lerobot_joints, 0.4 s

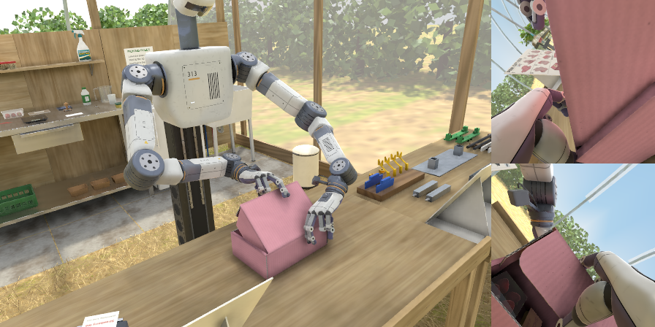R joints 49 21 -104 107 -37 -91 85, 499 -4 150, 71 -14 -69, 70 28 66, 96, tips 15 -14 121, 24 106 124, 7 107 125, -10 41 66, -21 39 60. L joints 53 23 -73 53 118 -42 -99, 646 59 63, 30 -24 -92, 0 97 -25, 68, tips 15 -5 124, 24 -88 126, 6 -88 125, -10 -40 66, -21 -39 60. Torso joints 819. Base. Camera 1262 -624 669, -77 53 -36, 59 81 -7
{"right_j1.pos": 48.6, "right_j2.pos": 21.2, "right_j3.pos": -103.7, "right_j4.pos": 107.3, "right_j5.pos": -37.0, "right_j6.pos": -91.0, "right_j7.pos": 84.9, "right_grip.pos": 100, "right_thumb_x.pos": 15.5, "right_thumb_y.pos": -14.2, "right_thumb_z.pos": 121.4, "right_index_x.pos": 23.7, "right_index_y.pos": 105.9, "right_index_z.pos": 124.2, "right_middle_x.pos": 6.7, "right_middle_y.pos": 106.6, "right_middle_z.pos": 125.4, "right_ring_x.pos": -10.2, "right_ring_y.pos": 40.7, "right_ring_z.pos": 66.1, "right_little_x.pos": -21.1, "right_little_y.pos": 38.9, "right_little_z.pos": 59.8, "left_j1.pos": 53.3, "left_j2.pos": 22.8, "left_j3.pos": -72.5, "left_j4.pos": 52.5, "left_j5.pos": 118.2, "left_j6.pos": -42.0, "left_j7.pos": -98.9, "left_grip.pos": 71, "left_thumb_x.pos": 15.1, "left_thumb_y.pos": -5.3, "left_thumb_z.pos": 124.2, "left_index_x.pos": 24.1, "left_index_y.pos": -88.3, "left_index_z.pos": 125.5, "left_middle_x.pos": 6.3, "left_middle_y.pos": -87.8, "left_middle_z.pos": 125.5, "left_ring_x.pos": -10.2, "left_ring_y.pos": -39.8, "left_ring_z.pos": 66.4, "left_little_x.pos": -21.2, "left_little_y.pos": -38.7, "left_little_z.pos": 60.1, "t1.pos": 819.3, "forward.pos": 0.0, "left.pos": 0.0, "turn_left.pos": 0.0}

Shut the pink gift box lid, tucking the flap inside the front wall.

{"right_j1.pos": 50.9, "right_j2.pos": 25.1, "right_j3.pos": -98.1, "right_j4.pos": 114.8, "right_j5.pos": -18.2, "right_j6.pos": -85.4, "right_j7.pos": 81.6, "right_grip.pos": 99, "right_thumb_x.pos": 15.6, "right_thumb_y.pos": -15.7, "right_thumb_z.pos": 121.0, "right_index_x.pos": 23.6, "right_index_y.pos": 106.2, "right_index_z.pos": 123.9, "right_middle_x.pos": 6.7, "right_middle_y.pos": 106.7, "right_middle_z.pos": 125.4, "right_ring_x.pos": -10.3, "right_ring_y.pos": 40.6, "right_ring_z.pos": 66.1, "right_little_x.pos": -21.5, "right_little_y.pos": 38.6, "right_little_z.pos": 59.9, "left_j1.pos": 53.2, "left_j2.pos": 22.8, "left_j3.pos": -72.6, "left_j4.pos": 52.8, "left_j5.pos": 118.1, "left_j6.pos": -42.0, "left_j7.pos": -99.0, "left_grip.pos": 71, "left_thumb_x.pos": 15.3, "left_thumb_y.pos": -5.0, "left_thumb_z.pos": 124.0, "left_index_x.pos": 25.9, "left_index_y.pos": -88.5, "left_index_z.pos": 125.4, "left_middle_x.pos": 6.2, "left_middle_y.pos": -87.4, "left_middle_z.pos": 125.6, "left_ring_x.pos": -10.3, "left_ring_y.pos": -39.8, "left_ring_z.pos": 66.5, "left_little_x.pos": -20.8, "left_little_y.pos": -38.7, "left_little_z.pos": 60.1, "t1.pos": 818.7, "forward.pos": 0.0, "left.pos": 0.1, "turn_left.pos": 0.0}
